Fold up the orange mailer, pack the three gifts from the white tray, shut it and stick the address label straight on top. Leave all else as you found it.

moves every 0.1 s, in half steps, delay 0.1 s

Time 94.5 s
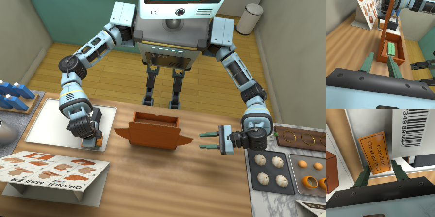C560 R439722328505600506498494600060e410668398 L558681317412547509509498600040e634678380

R500504500
R500510500
R500510500500500500460
R500506500500500500460
R500502500500500500460
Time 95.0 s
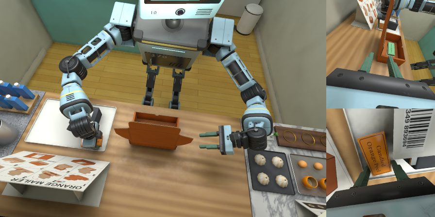C560 R439723328505600506498494600058e410668398 L558681317412547509509498600040e634678380

R500502500500500500490
R500494500500500500490
R500480500500500500490
R500466492
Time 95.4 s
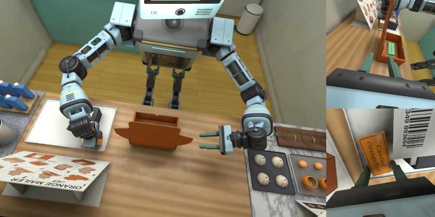C560 R439722328505600507498494600056e410668398 L558681317412547509509498600040e634678380

R497460480
R497448477
R499434487
R500424497
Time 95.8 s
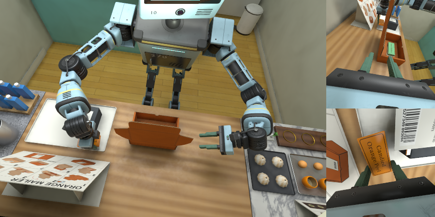C560 R438712325506600507498494600056e412664395 L558681317412547509509498600040e634678380

R500422503
R500440503
R500472500
hold
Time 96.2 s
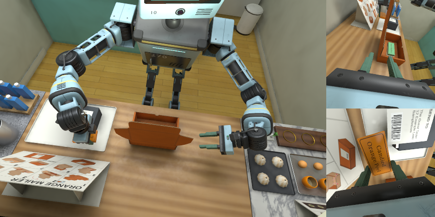C560 R438698325505600506498494600056e412657394 L558681317412547509509498600040e634678380

R500500500
hold
R508500520500502500500
R523502555497506500500
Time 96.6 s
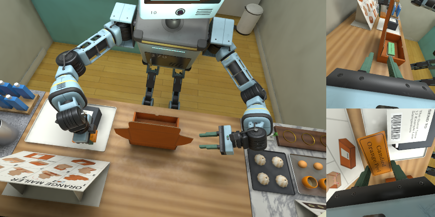C560 R439698325505600506498494600056e413657394 L558681317412547509509498600040e634678380

R536504583494510500500
R542502598494512500500
R551502604494514500500
R577502579497510500500e484502518
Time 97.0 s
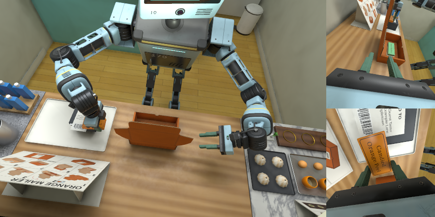C560 R447698344505600501506498600056e402660404 L558681317412547509509498600040e634678380

R601502541499506499500
R619502507
R623504489
R625502482
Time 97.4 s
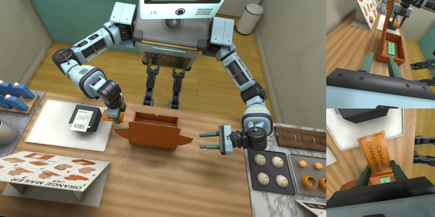C560 R469699352506600500510500600056e405661401 L558681317412547509509498600040e634678380

R625502482499500501500
R623502481
R623502481
R623506481
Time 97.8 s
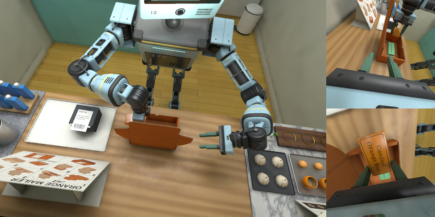C560 R497700348505600500510499600056e425661386 L558681317412547509509498600040e634678380

R616516482
R578556488
R535594493
R509584497
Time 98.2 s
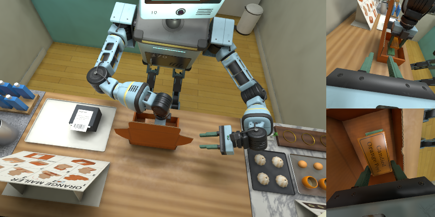C560 R518709345505600500510500600056e446663379 L558681317412547509509498600040e634678380

R499552501499500499513
R497522500
R497510500
hold
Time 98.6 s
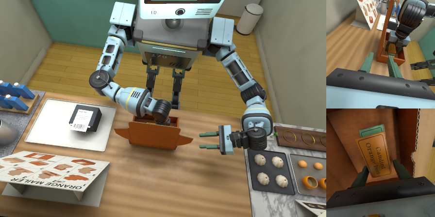C560 R518718344505600499510500600069e447670380 L558681317412547509509498600040e634678380

R500496500 L496500501
R500456500 L467500504
R496412499 L433500509
R469408502500500492500 L418498513
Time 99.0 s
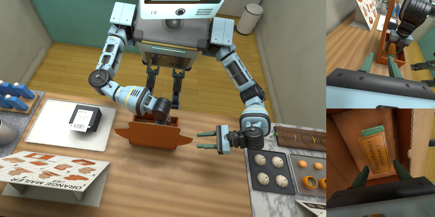C560 R518712344505600499510500600069e447668380 L553681318412547509509498600040e633678380

R439430506500500483500 L415498513
R414458509497500477500 L414498512499500499500
R402478511496500473500e378510555 L419498512499502499460
R397486514498500472500 L449500508
